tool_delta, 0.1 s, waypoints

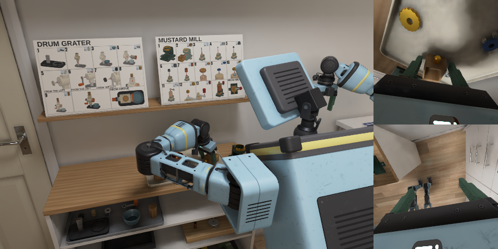R 627 400 1078, 0 100 0, 97 0 26, 110. L 102 643 1035, 24 94 24, -71 0 70, 66. Base. Camera 674, 0 40 92, 100 1 0

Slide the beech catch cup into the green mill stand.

R500499500 L500500500500500500460 B500500500
